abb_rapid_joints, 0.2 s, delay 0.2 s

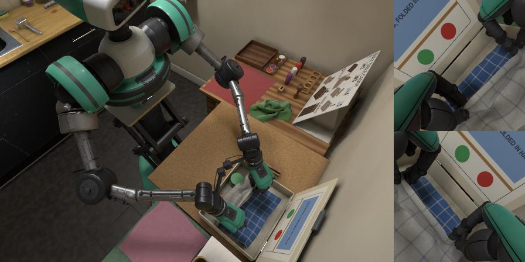R joints 49 34 -55 84 41 -60 26, 586 -141 95, -4 0 -100, 96 27 -4, 0, tips 11 49 122, 24 51 126, 6 62 123, -10 43 56, -22 42 51. L joints 55 16 -62 74 32 -63 35, 588 7 95, -4 0 -100, -96 29 4, 0, tips 17 -41 125, 25 -53 126, 8 -52 126, -10 -43 56, -22 -42 51. Torso joints 322. Base. Camera 631 -310 926, -39 38 -84, 77 64 -7
T_ROB_R: MoveAbsJ [49.4,34.2,-55.1,83.5,40.7,-59.7,25.8], vmax, fine, tool0;
T_ROB_R: g_MoveTo 0.0;
T_ROB_R: Set_thumb [11.3,48.9,121.8];
T_ROB_R: Set_index [24.5,50.5,125.8];
T_ROB_R: Set_middle [6.3,62.2,123.2];
T_ROB_R: Set_ring [-9.7,43.1,55.8];
T_ROB_R: Set_little [-21.9,41.9,50.5];
T_ROB_L: MoveAbsJ [54.9,16.1,-61.7,73.7,32.2,-63.0,34.8], vmax, fine, tool0;
T_ROB_L: g_MoveTo 0.0;
T_ROB_L: Set_thumb [16.9,-40.5,124.9];
T_ROB_L: Set_index [24.6,-53.5,125.8];
T_ROB_L: Set_middle [8.2,-52.2,126.0];
T_ROB_L: Set_ring [-9.9,-42.6,55.8];
T_ROB_L: Set_little [-21.8,-41.9,51.1];
Set_torso [322.1];
Set_base [0.0,0.0,0.0];

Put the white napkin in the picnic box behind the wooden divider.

T_ROB_R: MoveAbsJ [53.3,26.9,-57.2,66.9,43.2,-52.8,19.2], vmax, fine, tool0;
T_ROB_R: Set_thumb [16.5,62.3,115.8];
T_ROB_R: Set_index [20.4,38.8,120.8];
T_ROB_R: Set_middle [5.4,58.2,122.3];
T_ROB_R: Set_ring [-9.8,43.3,55.7];
T_ROB_R: Set_little [-21.2,41.2,51.1];
T_ROB_L: MoveAbsJ [57.6,8.5,-61.5,55.1,34.1,-54.3,28.0], vmax, fine, tool0;
T_ROB_L: Set_thumb [17.6,-62.7,115.5];
T_ROB_L: Set_index [21.4,-42.5,121.5];
T_ROB_L: Set_middle [5.4,-40.8,120.2];
T_ROB_L: Set_ring [-10.2,-42.4,55.9];
T_ROB_L: Set_little [-21.2,-41.2,51.4];
